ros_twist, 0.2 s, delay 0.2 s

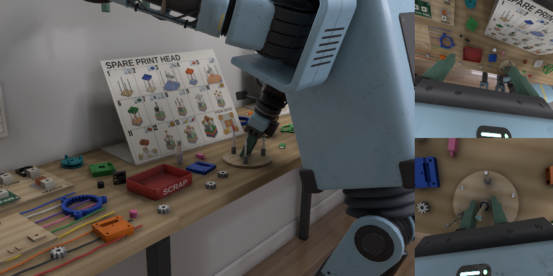R 297 -6 24, 37 14 -92, 34 -94 0, 28. L 487 229 409, 0 0 -100, 0 -100 0, 110. Base. Camera -385 927 429, 63 -71 -30, -75 -66 0

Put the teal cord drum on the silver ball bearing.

right_twist: {linear: {x: 0.000, y: 0.000, z: 0.098}, angular: {x: 0.00, y: 0.00, z: 0.00}}
right_gripper: {position: 0.029}
left_twist: {linear: {x: 0.000, y: 0.000, z: 0.000}, angular: {x: 0.00, y: 0.00, z: 0.00}}
left_gripper: {position: 0.110}
cmd_vel: {linear: {x: 0.000, y: 0.000}, angular: {z: 0.00}}
